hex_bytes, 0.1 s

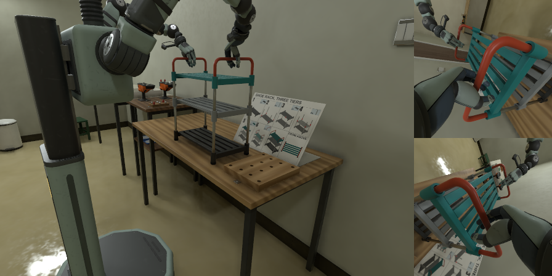R 115 24 983, 28 94 19, -55 -1 83, 19, tips 13 23 105, 20 55 106, 5 55 105, -9 34 55. L -85 32 1288, 32 93 20, -56 1 83, 19, tips 12 -23 105, 20 -55 105, 6 -56 105, -8 -33 48. Base. Camera 1147, 0 33 94, 100 -1 0

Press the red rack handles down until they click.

800800800800800800C13800800800800800800800800800800800800800800800800800800C18800800800800800800800800800800800800800800800
